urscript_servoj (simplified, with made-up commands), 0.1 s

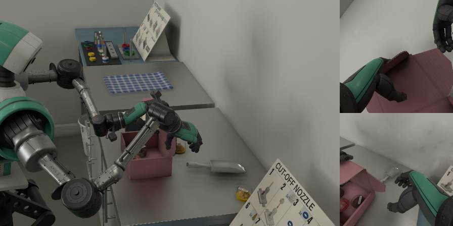R joints 36 64 3 106 76 -82 33, 522 -357 1051, 6 41 -91, 99 -13 0, 62, tips 15 8 124, 22 85 126, 4 85 126, -12 86 122, -27 88 109. L joints 98 5 -105 100 -18 -83 107, 554 -172 1051, 87 -25 -43, -41 12 -90, 82, tips 15 1 124, 21 -97 125, 4 -95 125, -13 -96 121, -28 -97 106. Torso joints 222. Base. Camera -243 -1604 1851, 45 78 -43, 87 -49 4
right: servoj([0.6211, 1.1120, 0.0535, 1.8461, 1.3301, -1.4365, 0.5697])
right: rq_move(90)
right: set_thumb([0.015, 0.008, 0.124])
right: set_index([0.022, 0.085, 0.126])
right: set_middle([0.004, 0.085, 0.126])
right: set_ring([-0.012, 0.086, 0.122])
right: set_little([-0.027, 0.088, 0.109])
left: servoj([1.7044, 0.0960, -1.8348, 1.7463, -0.3144, -1.4433, 1.8595])
left: rq_move(37)
left: set_thumb([0.015, 0.001, 0.124])
left: set_index([0.021, -0.097, 0.125])
left: set_middle([0.004, -0.095, 0.125])
left: set_ring([-0.013, -0.096, 0.121])
left: set_little([-0.028, -0.097, 0.106])
set_torso([0.222])
set_base([0.000, 0.000, 0.0000])

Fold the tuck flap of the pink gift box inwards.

right: servoj([0.6236, 1.1124, 0.0529, 1.8454, 1.3305, -1.4373, 0.5696])
right: set_thumb([0.015, 0.008, 0.125])
right: set_index([0.022, 0.086, 0.126])
left: servoj([1.7558, 0.1251, -1.7373, 1.8089, -0.0806, -1.4197, 1.7418])
left: rq_move(49)
left: set_index([0.021, -0.088, 0.126])
left: set_middle([0.004, -0.094, 0.125])
left: set_ring([-0.013, -0.093, 0.122])
left: set_little([-0.028, -0.093, 0.108])
set_base([0.000, 0.000, 0.0002])
